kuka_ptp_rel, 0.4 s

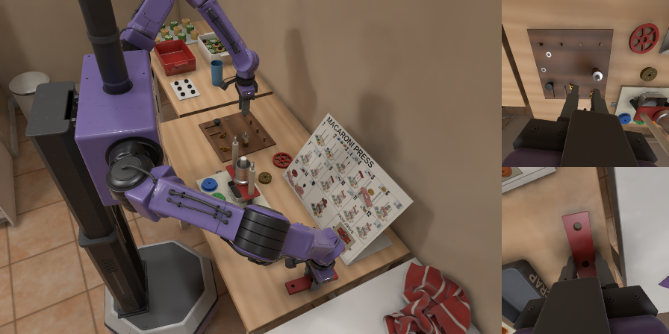R joints 102 43 29 84 -55 -47 32, 507 -361 795, 0 0 -100, 10 -100 0, 36. L joints 143 34 9 116 -43 -46 49, 443 294 951, 0 -1 -100, 6 -100 1, 26. Torso joints 814. Base. Camera 159 -769 1825, 20 64 -74, 97 -24 5

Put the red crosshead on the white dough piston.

R: GRIP(25.6)
L: PTP_REL {A1 -11.10, A2 7.35, A3 -1.49, A4 -11.36, A5 -3.21, A6 3.37, A7 -6.13}
